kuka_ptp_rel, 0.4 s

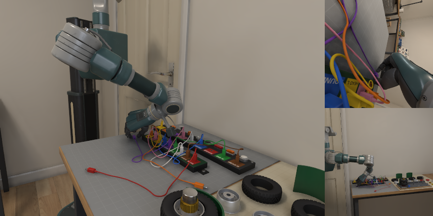R joints 85 37 -116 95 -56 97 -10, 338 -116 14, -49 45 -75, -67 -74 -1, 7, tips 14 31 124, 15 62 125, 6 44 74, -10 40 66, -21 39 59. Torso joints 641. Base. Camera 810 -708 293, -50 84 -21, 86 52 3

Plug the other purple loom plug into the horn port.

PTP_REL {A1 -0.05, A2 -0.01, A3 -0.01, A4 -0.02, A5 -0.03, A6 -0.03, A7 -0.02}
GRIP(0.0)
SET_thumb({thumb_x 0.8, thumb_y 6.0, thumb_z -0.1})
SET_index({index_x 1.1, index_y -5.6, index_z -0.5})
